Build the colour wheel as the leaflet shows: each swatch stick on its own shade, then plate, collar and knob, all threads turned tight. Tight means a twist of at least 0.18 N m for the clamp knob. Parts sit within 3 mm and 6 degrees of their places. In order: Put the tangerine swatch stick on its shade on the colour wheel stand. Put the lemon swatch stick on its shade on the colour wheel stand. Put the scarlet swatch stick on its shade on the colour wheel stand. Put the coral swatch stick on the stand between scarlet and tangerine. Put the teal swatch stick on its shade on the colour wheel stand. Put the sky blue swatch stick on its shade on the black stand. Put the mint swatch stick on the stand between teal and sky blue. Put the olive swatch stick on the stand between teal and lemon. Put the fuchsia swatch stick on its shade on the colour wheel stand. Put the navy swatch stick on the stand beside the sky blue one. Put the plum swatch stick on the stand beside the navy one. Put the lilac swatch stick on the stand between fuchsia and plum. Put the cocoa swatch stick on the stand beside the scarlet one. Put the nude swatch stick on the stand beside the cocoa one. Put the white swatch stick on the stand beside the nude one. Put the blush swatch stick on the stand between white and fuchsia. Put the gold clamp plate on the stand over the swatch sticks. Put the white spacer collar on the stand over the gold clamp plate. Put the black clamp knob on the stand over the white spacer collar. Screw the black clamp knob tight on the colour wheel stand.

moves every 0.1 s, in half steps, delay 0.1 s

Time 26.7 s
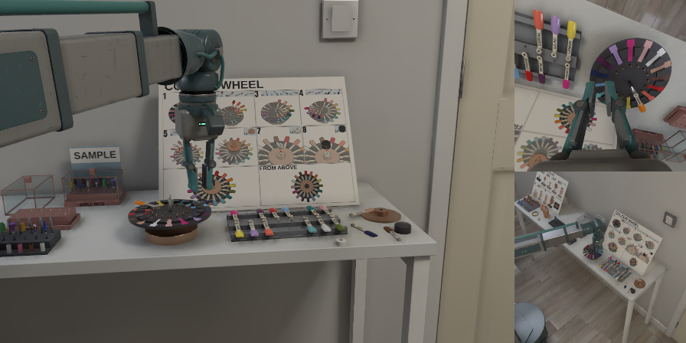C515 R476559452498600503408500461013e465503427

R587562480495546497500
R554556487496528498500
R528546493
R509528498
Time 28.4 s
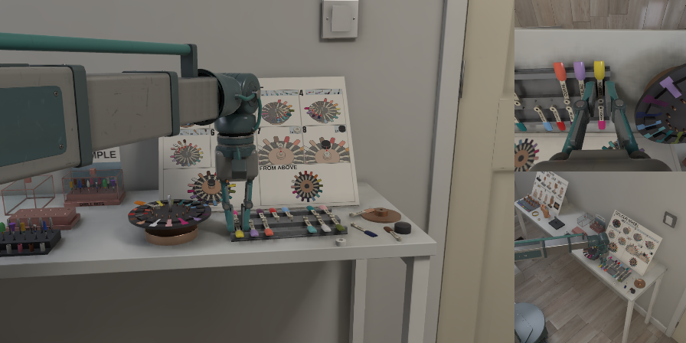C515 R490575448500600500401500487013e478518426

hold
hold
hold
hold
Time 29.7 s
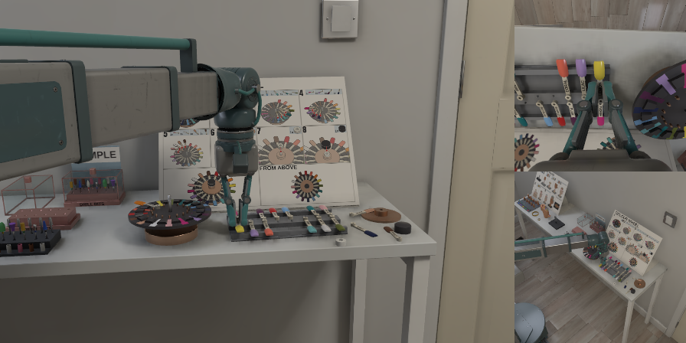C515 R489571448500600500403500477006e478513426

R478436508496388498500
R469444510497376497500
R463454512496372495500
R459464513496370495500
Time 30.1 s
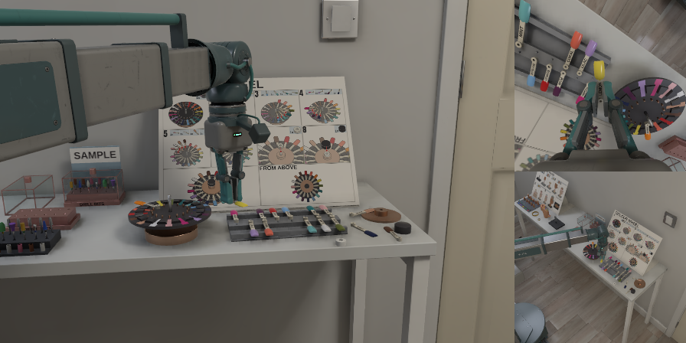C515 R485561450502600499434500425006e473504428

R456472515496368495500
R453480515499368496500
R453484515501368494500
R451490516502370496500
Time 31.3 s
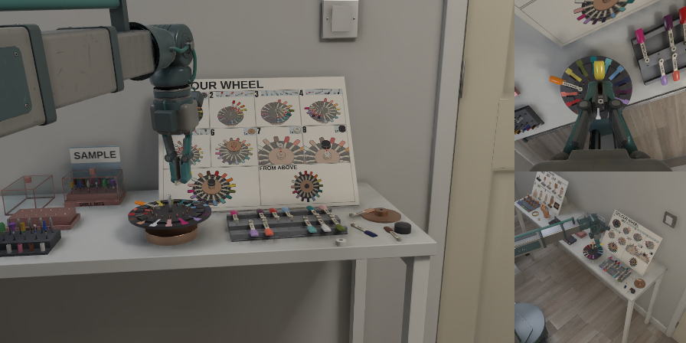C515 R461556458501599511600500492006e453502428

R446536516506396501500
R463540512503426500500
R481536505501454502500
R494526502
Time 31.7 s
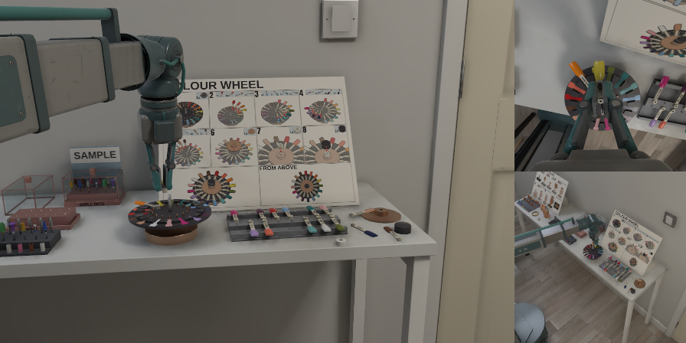C515 R453561461494599512589500545006e450507430

hold
R500504500
hold
hold
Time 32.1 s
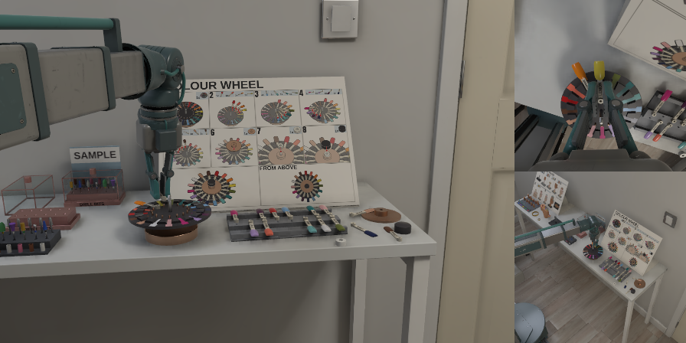C515 R453564461492599512586500551006e450508430

R500506500
R498510501
R498514501
R498514501
R500512500
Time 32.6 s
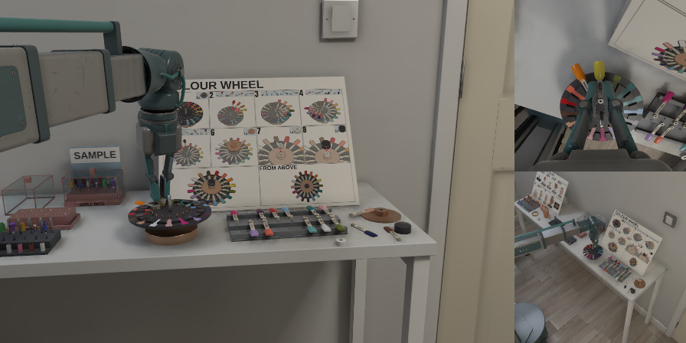C515 R453565461493599512586500551006e450510430

R500508500500500500507
hold
hold
hold
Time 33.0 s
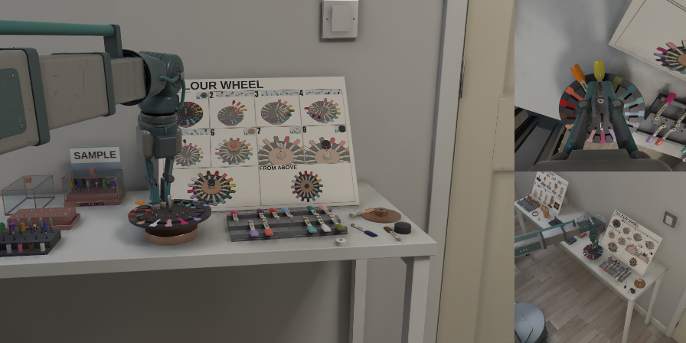C515 R453566461493599512586500551011e450510430

R501502502
hold
hold
R501490502
R507476502
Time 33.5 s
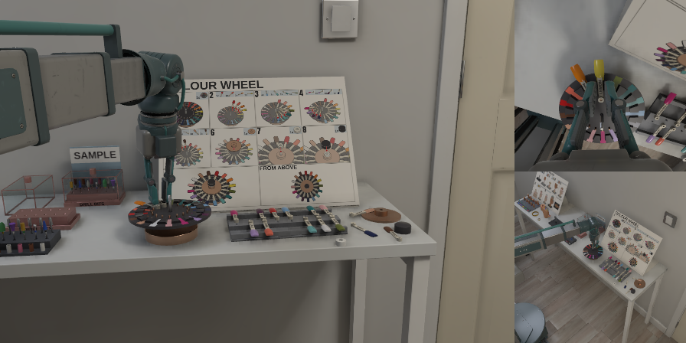C515 R453566461493599512586500551013e450510430

R531460503499504498500
R565454504497510497500
R604464508495520497500
R634480509492528496500
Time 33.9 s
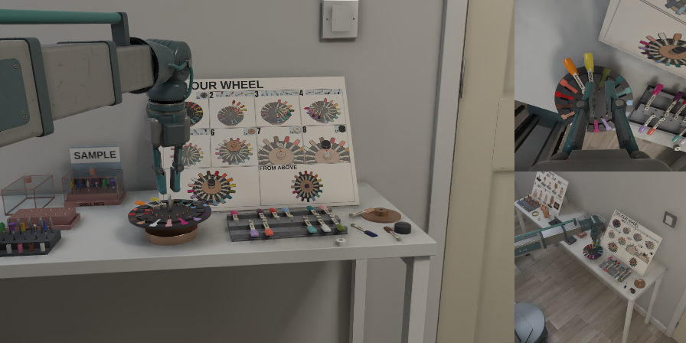C515 R459560461494599511588500548013e453506431

R648496511489534496500
R653506510488534495500
R653516510488536495500
R653526510488534495500
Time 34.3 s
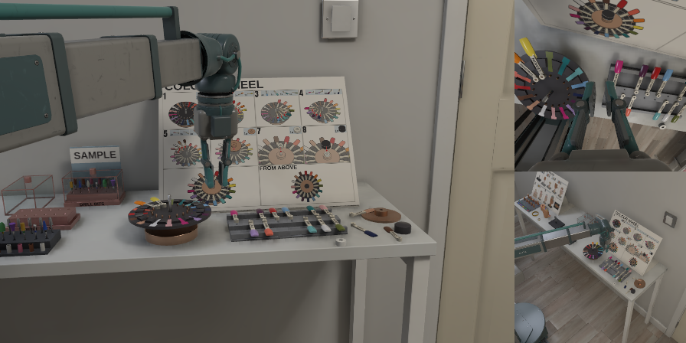C515 R485560463498600506596500529013e477504437

R638540508489530496500
R614550507493524498500
R575550503496514498500
R540546501497508500500
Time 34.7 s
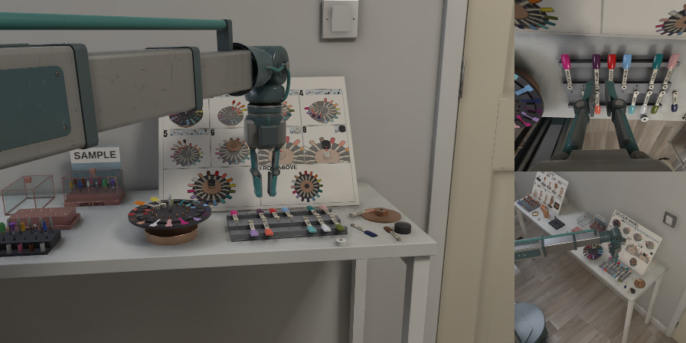C515 R505567464499600501599500514013e494510442

R516530500
hold
hold
hold
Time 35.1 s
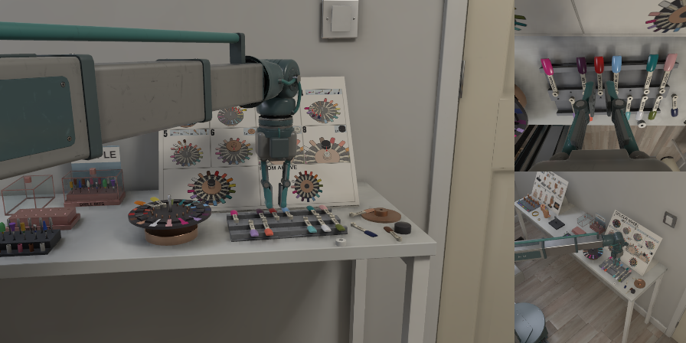C515 R507570464500600500599500513013e495513442

hold
hold
hold
R497500500
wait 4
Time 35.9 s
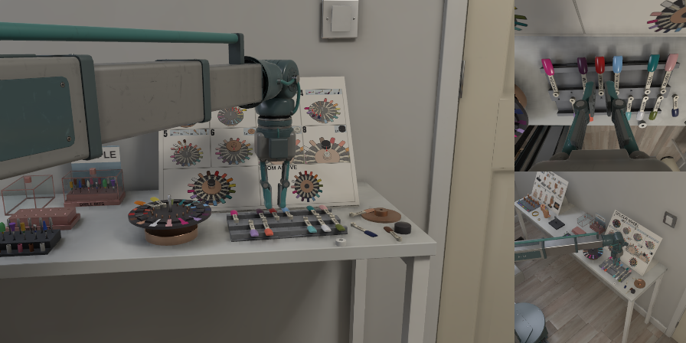C515 R507570464500600500599500513013e495514442

R501512502
R501522502
R501528502
R500526500
R500518500
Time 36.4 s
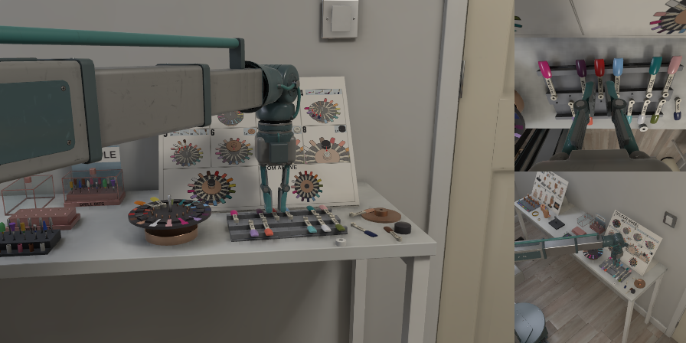C515 R507573464500600500599500513013e495516442

hold
hold
hold
R500500500500500500493
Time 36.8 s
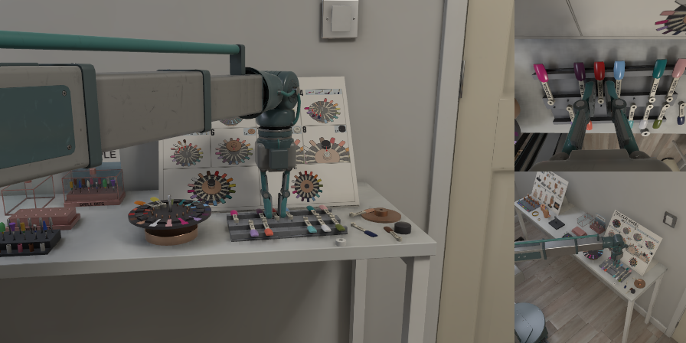C515 R507575464500600500599500513013e495518442

hold
hold
hold
hold
hold
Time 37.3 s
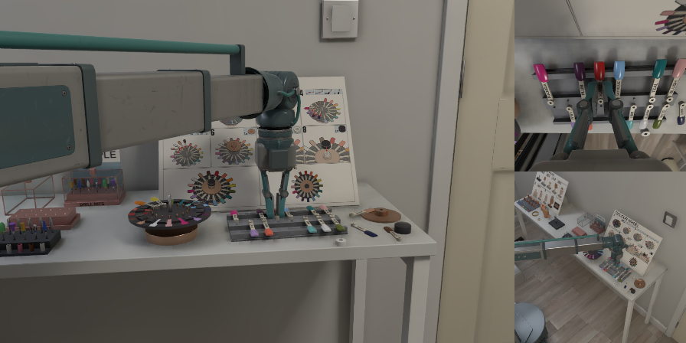C515 R507575464500600500599500513006e495518442

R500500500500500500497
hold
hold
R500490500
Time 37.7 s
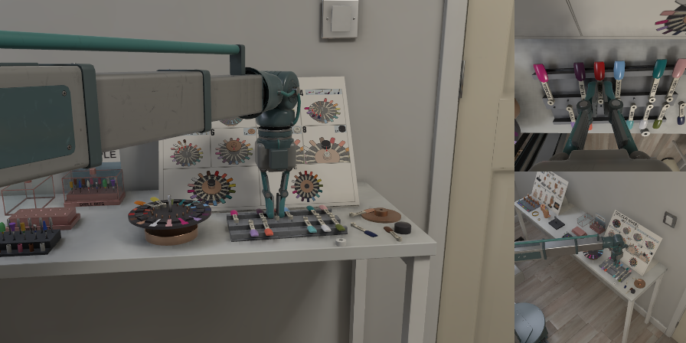C515 R507575464500600500599500513006e495518442

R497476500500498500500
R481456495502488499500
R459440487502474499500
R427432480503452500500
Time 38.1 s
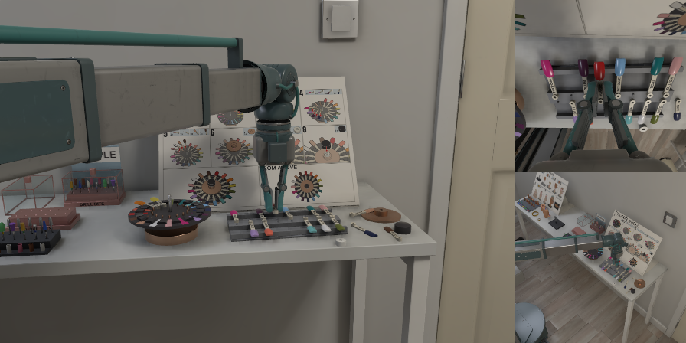C515 R505570464500600501598500519006e493513441

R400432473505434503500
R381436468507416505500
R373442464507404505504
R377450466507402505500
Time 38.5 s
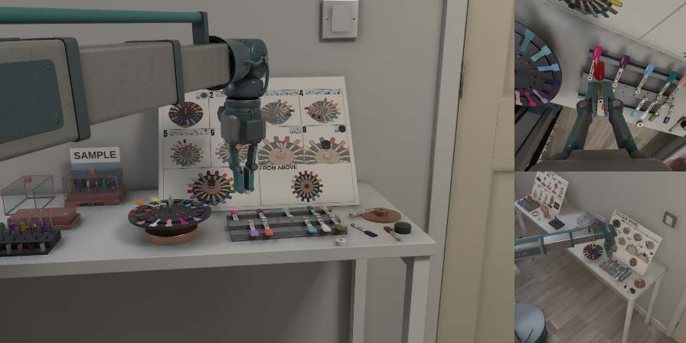C515 R487559459498600503582500558007e478504435

R383458467506404508500
R380464467505402509500
R373470464505398509500
R366488462502400509500
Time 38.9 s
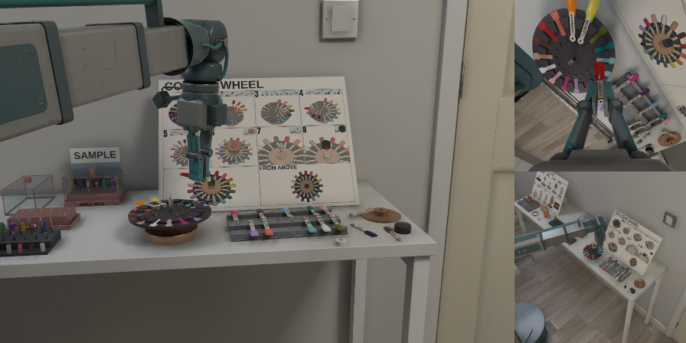C515 R470553454492600504545500589006e467499430

R369510463502408509500
R395540470501426507500
R427562480501444507500
R460562489499466506500
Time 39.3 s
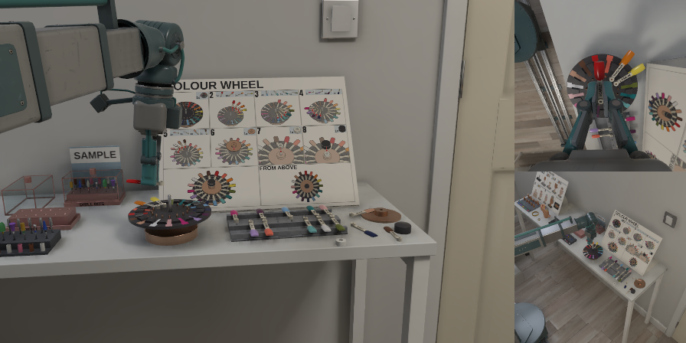C515 R449557449487599499494500600006e449502425

R482550494500482503500
R493530498
hold
hold
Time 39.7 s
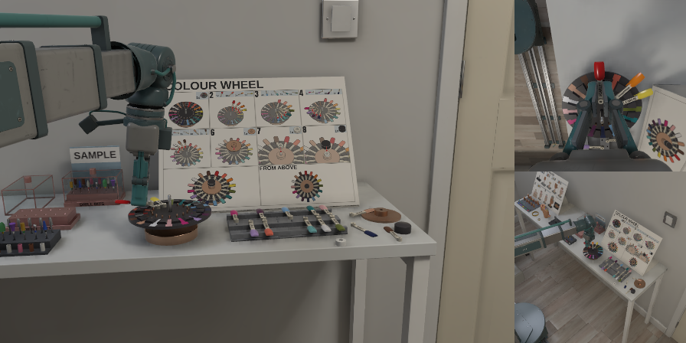C515 R446563448486599498486500599006e448508425

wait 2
R500506500
R500510500
R500514500
R500514500
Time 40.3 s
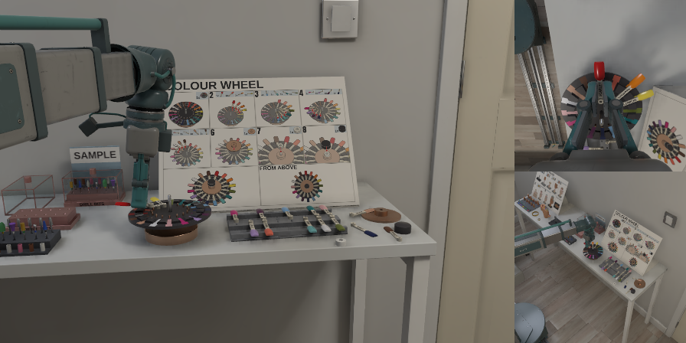C515 R446564448486599498486500599006e448509425

hold
R500506500500500500510
R500504500500500500507
hold
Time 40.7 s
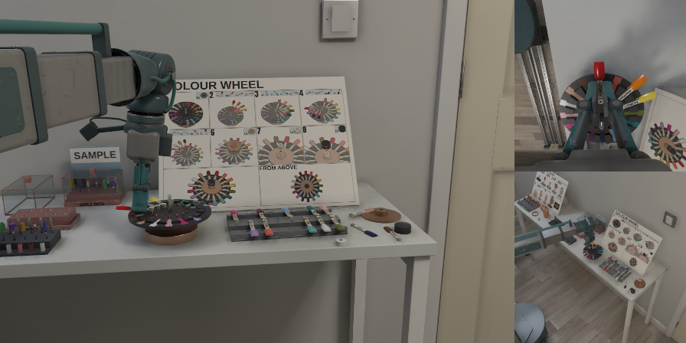C515 R446566448486599498486500599007e448510425

hold
hold
hold
R500488500
R503472500500504500500
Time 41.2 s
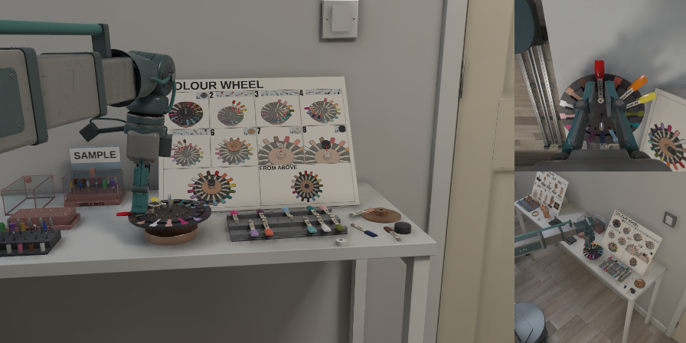C515 R446566448486599498486500599013e448510425

R518450500500516500500
R542436501500534497500
R583438504501562494500
R616452506498586491500
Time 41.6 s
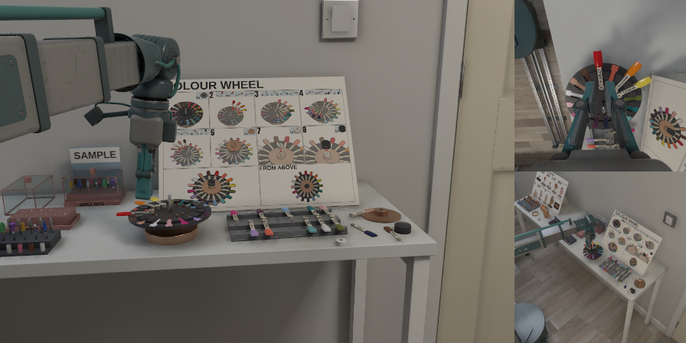C515 R452557448488599501503500600013e452502424

R634474506498602491500
R637492507495608491500
R634506506495610491500
R633514505494612492500
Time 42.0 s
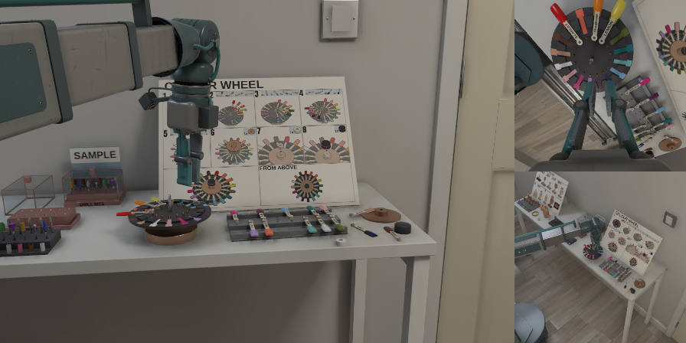C515 R474554449494600504558500582013e468500424

R636530505492614494500
R636544505492610494500
R616562503492594494500
R589572502493572495500
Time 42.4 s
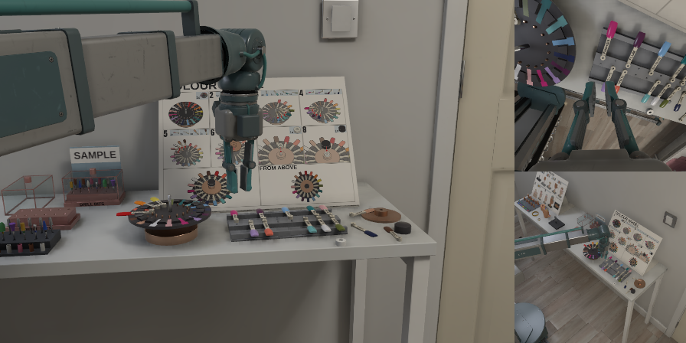C515 R493559450498600502592501539013e480503426

R552568501496546498500
R527554501499526498500
R510534500
R502516499
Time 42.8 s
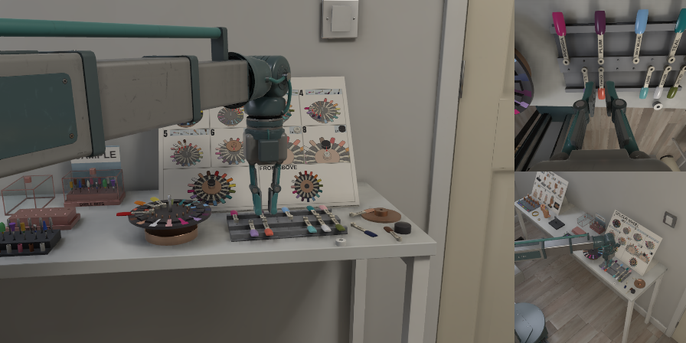C515 R502569450500600500599500514013e490512428

hold
hold
hold
R500510500
R500520500
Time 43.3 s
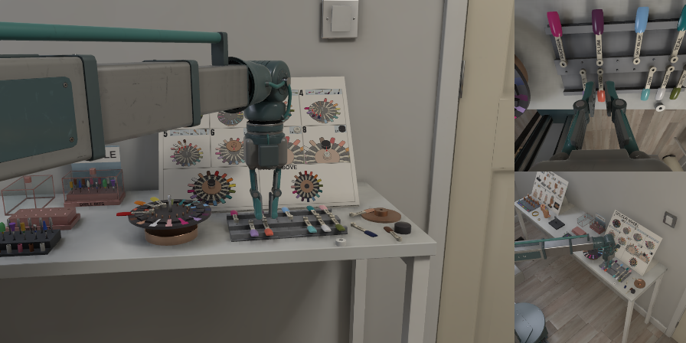C515 R502571450500600500599500513013e490514428

R500526500
R500526500
R500518500
hold
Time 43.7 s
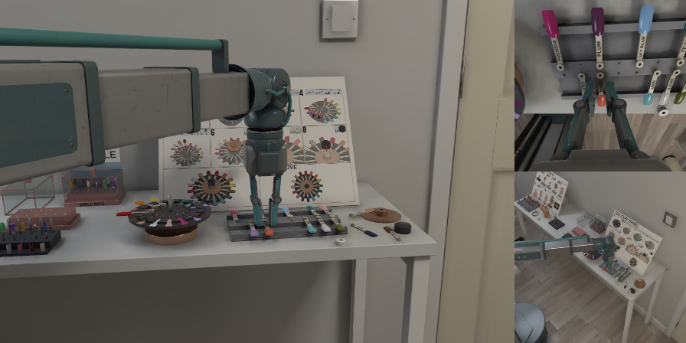C515 R502574450500600500599500513013e490517428

hold
R500502500
R500502500500500500493
hold
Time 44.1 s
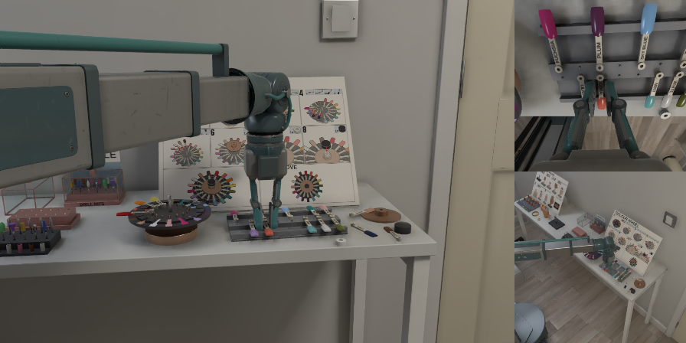C515 R502575450500600500599500513013e490518428

hold
hold
hold
hold
R500500500500500500497
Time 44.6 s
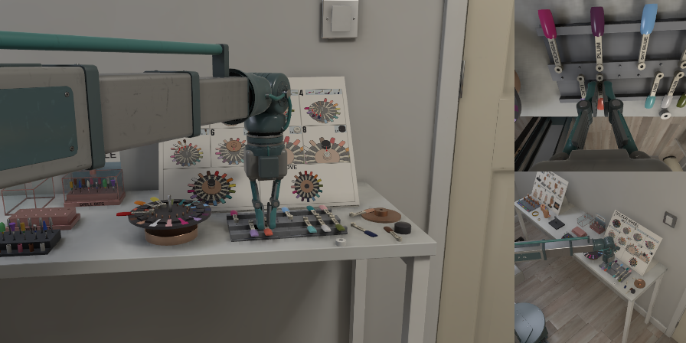C515 R502575450500600500599500513006e490518428

hold
hold
R500488500
R497474500500504500500
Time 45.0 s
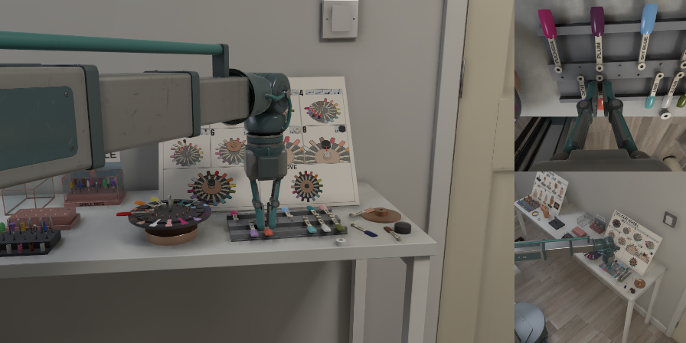C515 R502575450500600500599500513006e490518428

R483456501497518500500
R460442502497536500500
R430438503496562501500
R406440505493586501500
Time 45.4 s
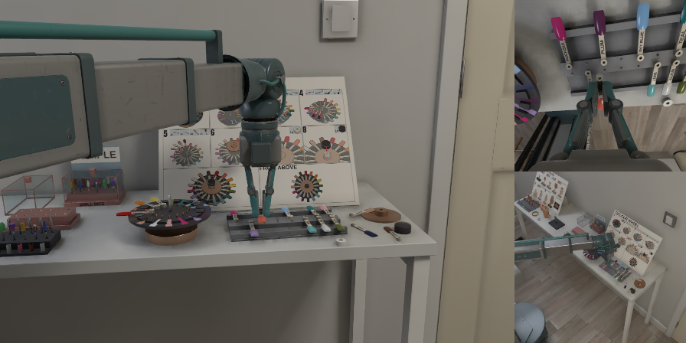C515 R497567450500600499600500496006e485511429

R394446504493606504500
R390456505493614504500
R394462504494616505500
R400468504494614505500
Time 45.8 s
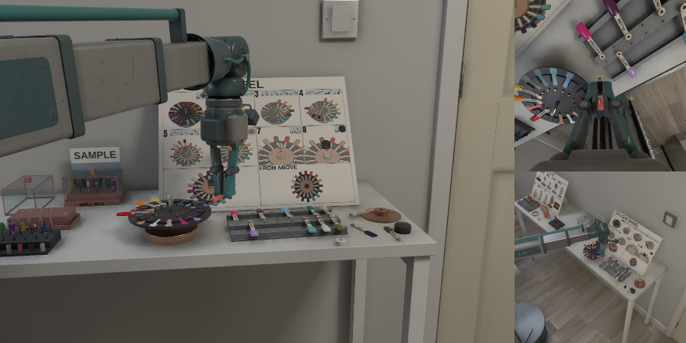C515 R482560451497600496584500446006e475505430

R397474504494616508500
R393476505495618509500
R383484505498618510500
R381498507499612508500
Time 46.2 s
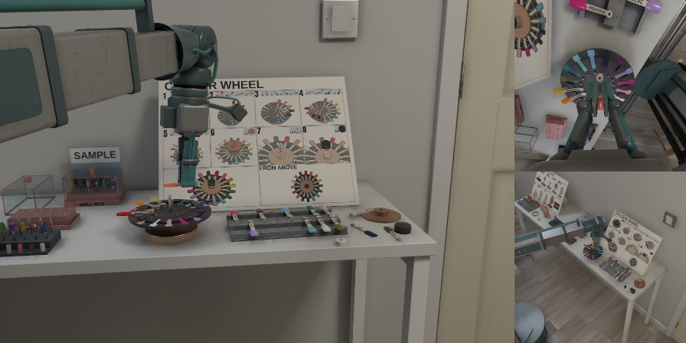C515 R465555452491600497534500406006e463501430

R396522505499596508500
R419542505499574506500
R453550502499548506500
R476544502500528503500
